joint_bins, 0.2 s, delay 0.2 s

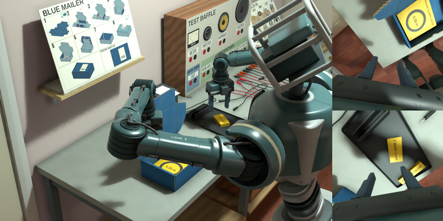R joints 96 60 -108 89 94 -78 58, 485 -366 908, -1 0 -100, -49 -87 0, 64. L joints 109 44 -103 107 103 -87 16, 434 177 1020, 0 1 -100, -72 -70 -1, 50. Torso joints 394. Base. Camera -376 1104 1858, 53 -68 -50, -79 -61 -1

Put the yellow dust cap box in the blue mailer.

121 127 128 119 128 134 124 149 128 128 128 128 128 128 128 115 128 128 128 128
